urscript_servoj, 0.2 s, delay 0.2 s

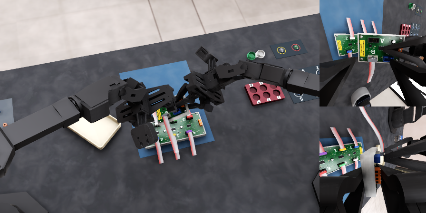R joints 51 16 97 54 41 13, 312 6 153, -6 76 -65, -3 65 76, 16. L joints 56 6 100 21 46 -131, 282 47 161, 5 -53 -85, 5 -84 53, 66. Camera -101 137 959, 45 -9 -89, -12 -99 4
servoj([0.8836, 0.2752, 1.6924, 0.9416, 0.7119, 0.2266]) # right
rq_move(194) # right
servoj([0.9784, 0.1092, 1.7531, 0.3601, 0.8068, -2.2853]) # left
rq_move(1) # left

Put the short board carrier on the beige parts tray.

rq_move(211) # right
servoj([0.8996, 0.0710, 1.7974, 0.5326, 0.8519, -2.3285]) # left
rq_move(2) # left
